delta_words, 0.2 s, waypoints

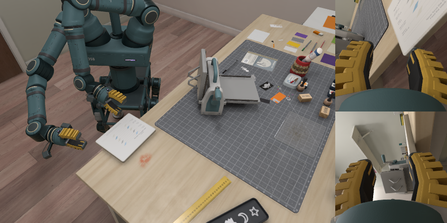R -342 731 533, 96 -6 -28, 8 100 5, 44. L -206 715 707, 83 32 -45, -41 90 -13, 44. Camera 769, 0 73 69, 100 0 0

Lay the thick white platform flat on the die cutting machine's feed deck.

R right 10 down 10 away 8 tipnear 1 ccw 6 tipleft 1 close 1 L left 3 down 17 away 6 tipaway 1 cw 4 tipright 8 close 2
